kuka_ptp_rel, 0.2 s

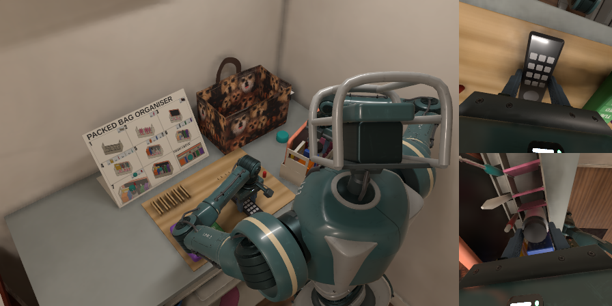R joints 79 72 -91 108 83 -80 -71, 413 -352 124, 0 1 -100, -95 -31 0, 51. L joints 51 11 -75 89 52 -94 77, 402 -11 22, 0 0 -100, -9 100 0, 51. Torso joints 432. Base. Camera -213 490 1102, 58 -40 -72, -56 -83 1

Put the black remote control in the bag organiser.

R: GRIP(56.9)
L: PTP_REL {A1 -0.02, A2 -0.15, A3 -0.03, A4 -0.22, A5 0.01, A6 -0.02, A7 -0.05}
L: GRIP(41.4)
